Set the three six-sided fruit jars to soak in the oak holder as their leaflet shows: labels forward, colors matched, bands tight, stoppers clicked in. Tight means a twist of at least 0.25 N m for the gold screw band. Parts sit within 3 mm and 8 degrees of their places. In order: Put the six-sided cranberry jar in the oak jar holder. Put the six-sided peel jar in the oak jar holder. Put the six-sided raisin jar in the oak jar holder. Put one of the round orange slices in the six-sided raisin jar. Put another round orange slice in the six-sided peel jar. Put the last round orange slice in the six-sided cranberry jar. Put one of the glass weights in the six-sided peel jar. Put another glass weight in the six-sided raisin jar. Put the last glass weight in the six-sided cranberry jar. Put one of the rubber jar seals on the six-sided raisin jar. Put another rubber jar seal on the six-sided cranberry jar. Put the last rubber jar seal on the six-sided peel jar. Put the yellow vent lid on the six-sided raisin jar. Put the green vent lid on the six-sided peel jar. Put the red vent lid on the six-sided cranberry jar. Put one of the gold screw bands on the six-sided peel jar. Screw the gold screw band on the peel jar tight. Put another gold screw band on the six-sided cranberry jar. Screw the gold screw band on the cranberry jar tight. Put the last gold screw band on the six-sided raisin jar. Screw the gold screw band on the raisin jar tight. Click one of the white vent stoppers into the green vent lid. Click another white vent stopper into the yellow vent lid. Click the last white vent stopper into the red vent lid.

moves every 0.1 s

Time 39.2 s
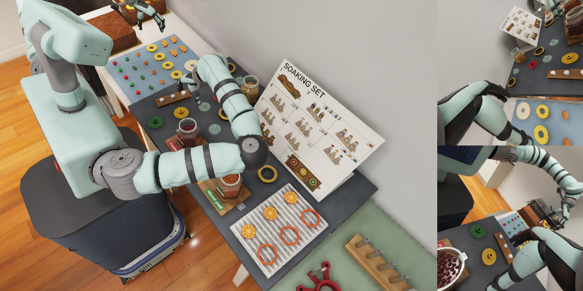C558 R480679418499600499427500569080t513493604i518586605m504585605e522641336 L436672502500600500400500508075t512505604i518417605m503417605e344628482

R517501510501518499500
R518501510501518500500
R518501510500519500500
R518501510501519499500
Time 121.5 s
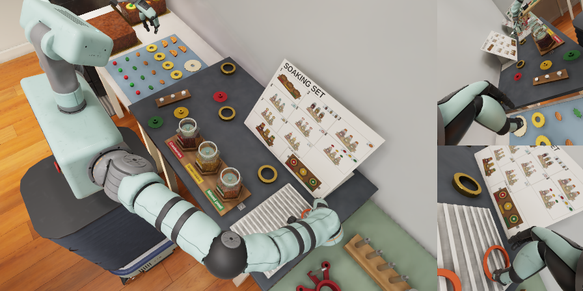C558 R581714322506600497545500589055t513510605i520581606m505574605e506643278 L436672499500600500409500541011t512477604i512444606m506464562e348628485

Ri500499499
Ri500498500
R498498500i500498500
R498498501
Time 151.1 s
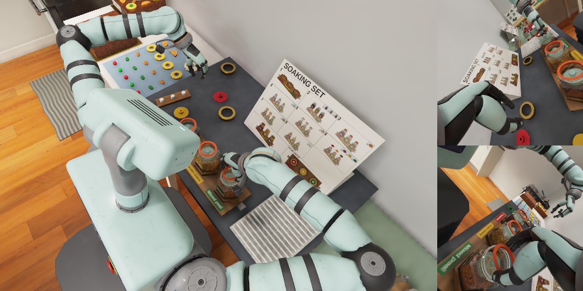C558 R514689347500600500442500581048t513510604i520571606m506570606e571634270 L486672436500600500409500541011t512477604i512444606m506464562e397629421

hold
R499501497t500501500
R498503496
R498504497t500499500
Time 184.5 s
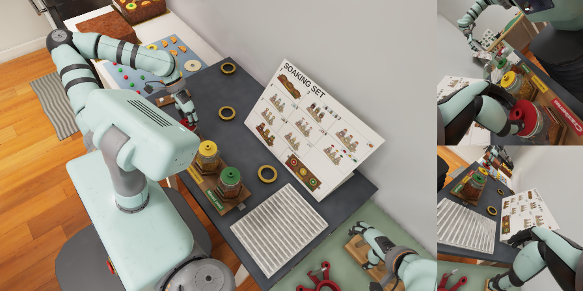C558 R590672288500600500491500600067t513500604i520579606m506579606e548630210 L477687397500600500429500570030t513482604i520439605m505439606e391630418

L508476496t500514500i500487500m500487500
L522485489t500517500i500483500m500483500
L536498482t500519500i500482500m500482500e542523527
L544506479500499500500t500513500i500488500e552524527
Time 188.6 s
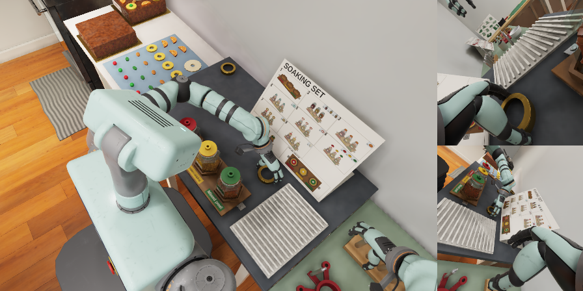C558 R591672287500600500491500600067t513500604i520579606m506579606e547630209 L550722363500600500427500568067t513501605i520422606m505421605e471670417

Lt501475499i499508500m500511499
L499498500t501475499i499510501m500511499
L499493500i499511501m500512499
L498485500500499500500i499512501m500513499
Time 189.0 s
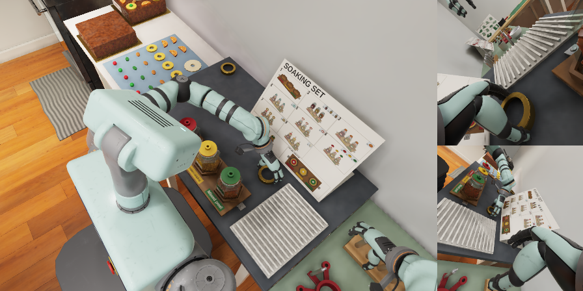C558 R591672287500600500491500600067t513500604i520579606m506579606e547630209 L550721363500600500427500568063t513497605i520421606m505422605e471670417

L496476499500497500500
L494469498500494500500
L490469496500489500500
L486472495500484500500
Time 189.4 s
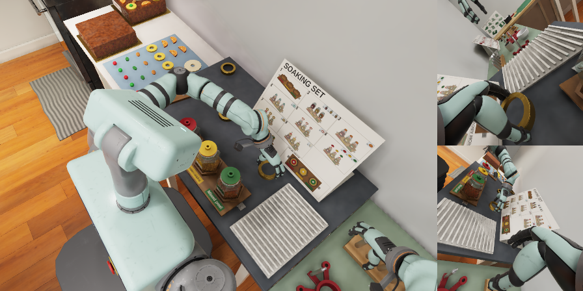C558 R591672287500600500491500600067t513500604i520579606m506579606e547630209 L548710362500600500420500560063t513497605i520421606m505422605e470662419

L485474494500482500500
L484474493500482500500
L484474493500482500500
L484474494499481501500
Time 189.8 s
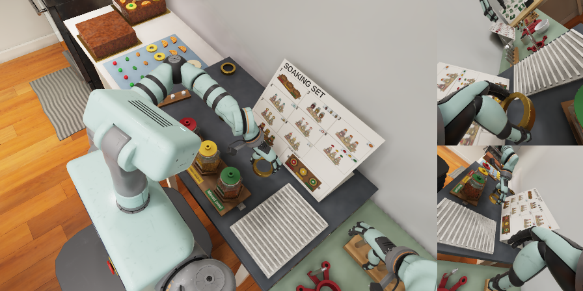C558 R591672287500600500491500600067t513500604i520579606m506579606e547630209 L541698359501600501407500536063t513497605i520421606m505422605e468651421

L484474494499481501500
L484474493500481500500
L484476493500481500500
L484479493500482500500
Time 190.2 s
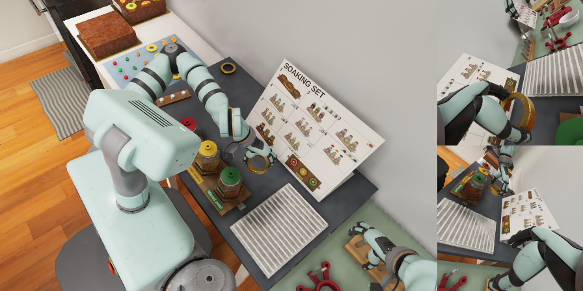C558 R591672287500600500491500600067t513500604i520579606m506579606e547630209 L535688356500600500400500507063t513497605i520421606m505422605e469639420

L484483493500482501500
L485488493500481501500
L485492494500481500500
L484495494500481500500
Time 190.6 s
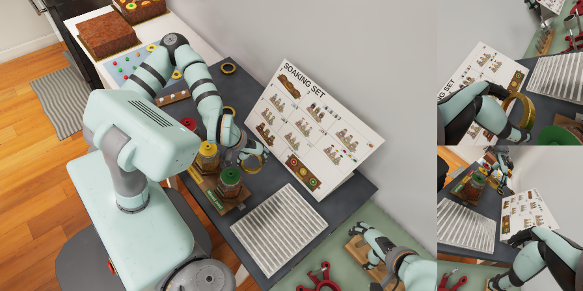C558 R591672287500600500491500600067t513500604i520579606m506579606e547630209 L528683353500600500402500479063t513497605i520421606m505422605e471628415

L483497493500481500500t500478498
L484498493500482500500
L484499493500482501500
L484498494500481501500
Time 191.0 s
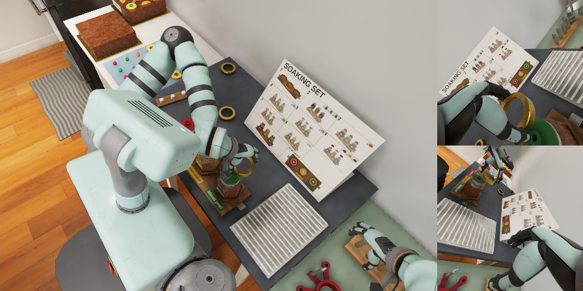C558 R591672287500600500491500600067t513500604i520579606m506579606e547630210 L522683351500600500412500452063t513497605i520422606m505422605e475617406

L485498494500482500500
L485499494500483500500
L487500495500485500500
L490502496500489500500
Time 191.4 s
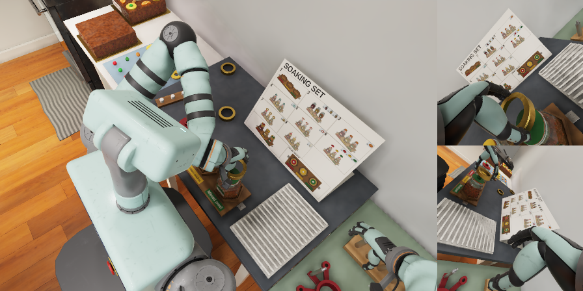C558 R591672287500600500491500600067t513500604i520579606m506579606e548630210 L516683348500600500427500431063t513497605i520422606m505422605e477607395

L493506497500493500500
L495508499500496500500
L497505500
L499501500500500501500
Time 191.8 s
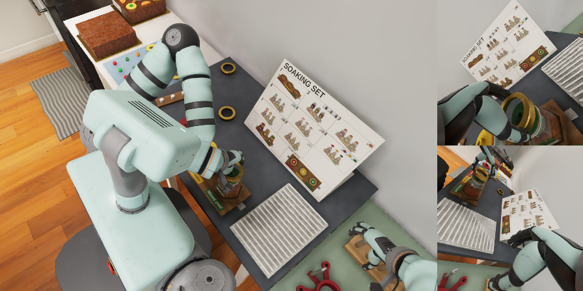C558 R591672287500600500491500600067t513500604i520579606m506579606e548630210 L514686347500600500432500426063t513497605i520422606m505422605e479606392

hold
L498498500
hold
L497501499500500499500
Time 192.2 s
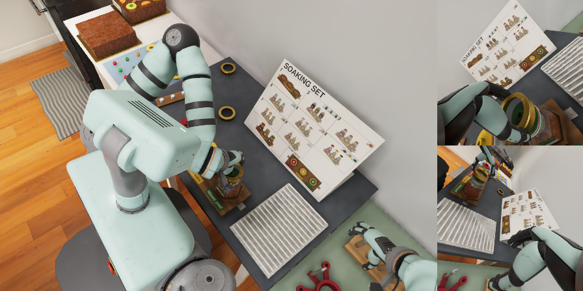C558 R591672287500600500491500600067t513500604i520579606m506579606e548630210 L514686347499600500432499426063t513497605i520422606m505422605e479606392

L496504499
L497507499
L498509500
L499509500e505503496
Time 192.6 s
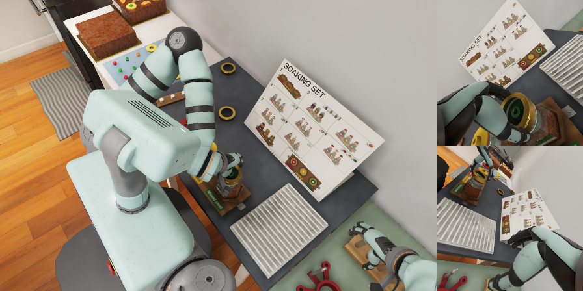C558 R591672287500600500491500600067t513500604i520579606m506579606e548630210 L513690347500600500432500426063t513497605i520422606m505422605e481607391

L499508500e503498493
L498505501e501496494
L498503500e501497494
L498501500
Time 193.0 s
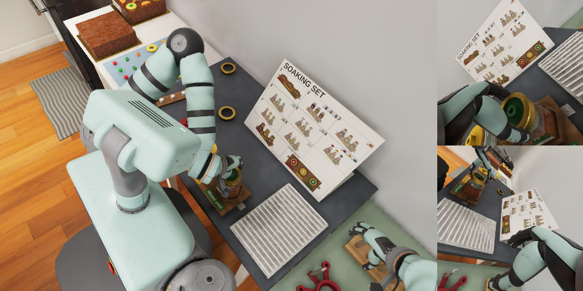C558 R591672287500600500491500600067t513500604i520579606m506579606e547630210 L514693347500600500432500426063t513497605i520421606m505422605e482606388

L498500500
R498498500
hold
L498499500500504500500
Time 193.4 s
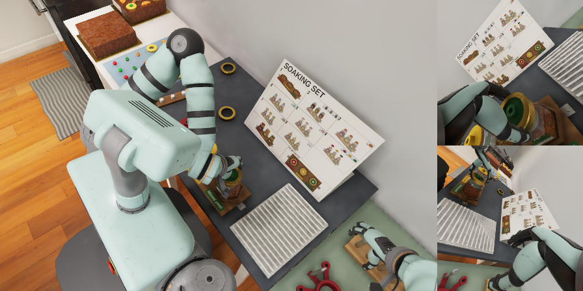C558 R591672287500600500491500600067t513500604i520579606m506579606e547630209 L514693347500600500432500427063t513497605i520421606m505422605e482606387

L498499500500523500500
L498499500500543500500
L497499502500551500500
L497500502499553500500
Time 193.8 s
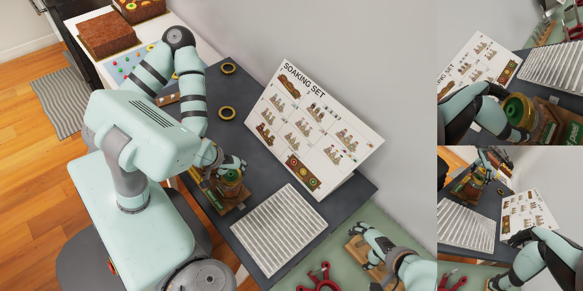C558 R591672288500600500491500600067t513500604i520579606m506579606e547630209 L514693347500600500402500481063t513497605i520421606m505422605e475617406

L497500502499554500500
L497500502500554500500
L498500501500553501500
L499500502499551501500
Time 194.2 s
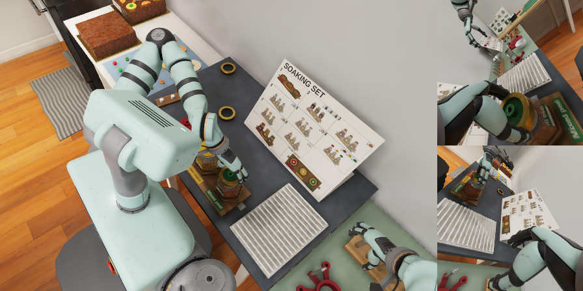C558 R591672287500600500491500600067t513500604i520579606m506579606e547630209 L513693348499600502418498558063t512496605i520421606m504421605e460630422

L500500502499549500500e493525510
L500499502499550500500
L500500501499552501500
L500500500499554501500
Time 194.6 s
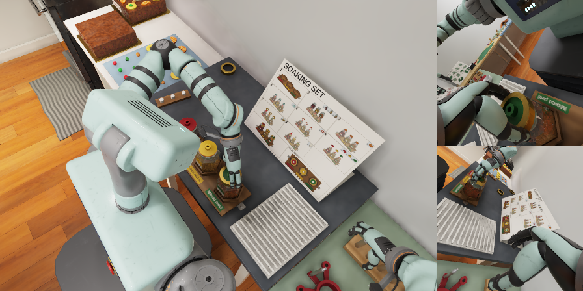C558 R590672287500600500491500600067t513500604i520579606m506579606e547629209 L514693348500600501481499598063t513496605i520421606m505421605e461641424

L500499500500554500500
L500499500500553500500t500481499i499512501m501512499
L499499500500538500500t500492500i499505501m501505500
L499499500500517500500t500501500i500499500m499500500
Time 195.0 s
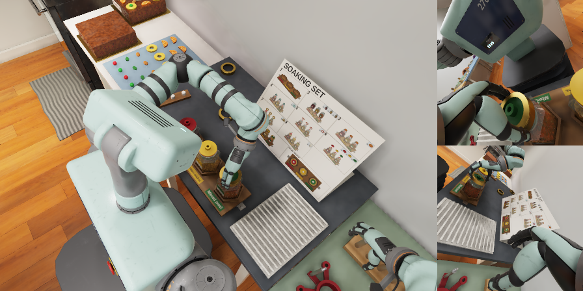C558 R591673287500600500491500600067t513500604i520579606m506579606e547629209 L514693348500600500544500590064t513497605i520421606m505421605e473648417

Lm500499500
Lt499501500i500498500m500498500
Lt499501500i500498500m500498500
Lt500503500i500496500m500496500
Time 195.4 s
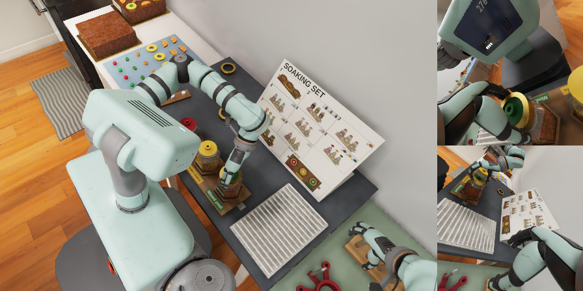C558 R590672287500600500491500600067t513500604i520579606m506579606e547629209 L514694348500600500545500589069t513499605i520417606m505418605e474648417

Lt500506500i500496500m500496500
Li500499500m501498500
Li500502500
L498499500500499500500i500500499
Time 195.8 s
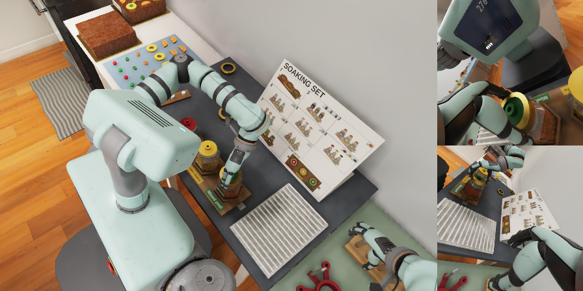C558 R590672287500600500491500600067t513500604i520579606m506579606e547629209 L514693348500600500545500589076t513505605i520416606m505416605e475648417

L498499500500484500500i500498499
L498499501500462500500i500497498
L498499502500449500500i500497498
L498499502500446499500i500497497e468478515
